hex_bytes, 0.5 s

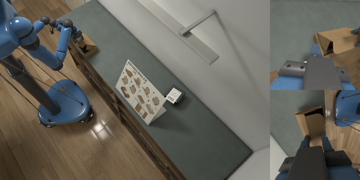R -496 1424 1201, 16 98 13, -76 20 -62, 43. L -601 1444 1335, 72 67 16, 26 -5 -97, 0. Base. Camera 1574, -2 89 45, 100 2 0

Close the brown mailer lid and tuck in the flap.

8008008008008008008C495379098C4DF6ACAC9FEE800800800
